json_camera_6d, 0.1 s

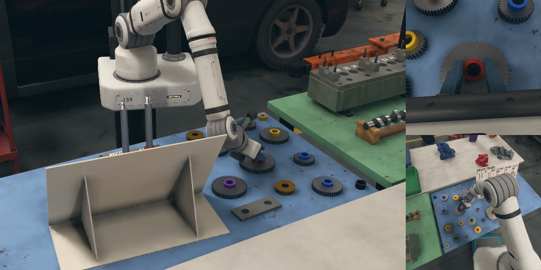R 164 63 1695, 51 34 79, 71 35 -61, 30. Base. Camera 902, 2 -88 -48
{"arm": {"position": [0.164, 0.063, 1.695], "rotation": [0.483, -0.873, 0.069, 0.713, 0.347, -0.609], "gripper": 0.030}, "base": [0.000, 0.000, 0.000]}

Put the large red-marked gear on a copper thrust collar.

{"arm": {"position": [0.152, 0.037, 1.676], "rotation": [0.479, -0.875, 0.069, 0.715, 0.344, -0.609], "gripper": 0.017}, "base": [0.000, 0.000, 0.000]}
